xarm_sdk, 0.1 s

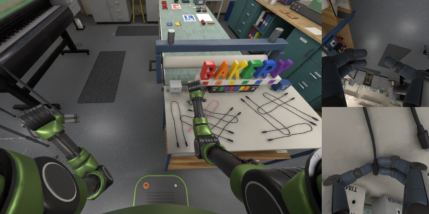R 676 -247 0, 7 6 -100, -62 78 0, 9, tips 0 -14 128, 12 13 130, -12 13 130. L 425 482 164, 48 -11 -87, -11 98 -19, 31, tips 0 25 130, 12 -24 131, -12 -24 131. Base. Head 0 55. Camera 105 1 750, 57 0 -82, 0 -100 0
right.set_servo_cartesian([675.8, -246.5, -0.4, 179.9, 5.1, -141.7])
right.set_gripper_position(62)
right.move_thumb(0.0, -13.6, 127.8)
right.move_index(11.5, 12.5, 129.7)
right.move_middle(-11.5, 13.1, 130.5)
left.set_servo_cartesian([425.3, 482.5, 164.4, -167.9, 27.2, -168.1])
left.set_gripper_position(212)
left.move_thumb(0.0, 25.0, 129.6)
left.move_index(11.5, -23.6, 130.6)
left.move_middle(-11.5, -23.6, 130.6)
base.move(0.0, 0.0, 0.0)
head.move(-0.1, 55.0)

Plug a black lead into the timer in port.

right.set_servo_cartesian([675.7, -246.3, -1.5, 179.9, 5.1, -141.7])
right.set_gripper_position(113)
right.move_thumb(0.0, -16.1, 129.9)
right.move_index(11.5, 13.9, 130.6)
right.move_middle(-11.5, 13.6, 130.5)
left.set_servo_cartesian([425.5, 482.7, 164.1, -167.9, 27.2, -168.1])
left.set_gripper_position(213)
left.move_thumb(0.0, 25.2, 129.4)
left.move_index(11.5, -23.6, 130.3)
left.move_middle(-11.5, -23.6, 130.3)
